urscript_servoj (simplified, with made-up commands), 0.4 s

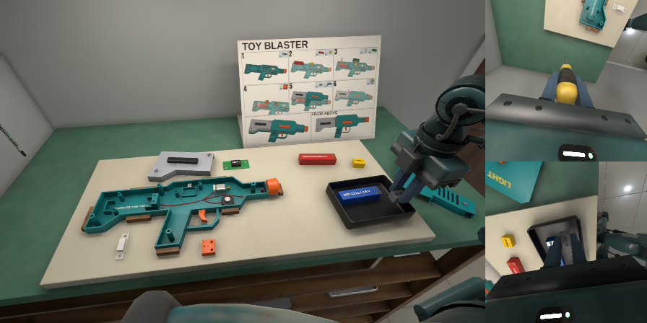R joints 82 101 -85 124 -90 87 -59, 293 -438 83, -1 1 -100, -99 15 1, 19. L joints 110 28 -87 47 95 -111 -81, 586 277 301, 1 0 -100, -98 21 -1, 29. Torso joints 346. Base. Head -19 43. Camera 108 -27 459, 69 -24 -68, -33 -95 0
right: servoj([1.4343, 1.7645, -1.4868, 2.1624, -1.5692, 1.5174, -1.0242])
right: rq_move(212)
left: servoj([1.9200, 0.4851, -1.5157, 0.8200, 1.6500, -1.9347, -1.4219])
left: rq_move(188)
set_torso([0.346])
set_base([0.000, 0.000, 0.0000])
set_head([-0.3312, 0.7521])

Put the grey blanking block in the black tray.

right: servoj([1.3761, 1.7533, -1.5453, 2.1619, -1.6327, 1.4097, -1.0092])
right: rq_move(255)
left: rq_move(254)
set_base([0.000, 0.000, -0.0001])
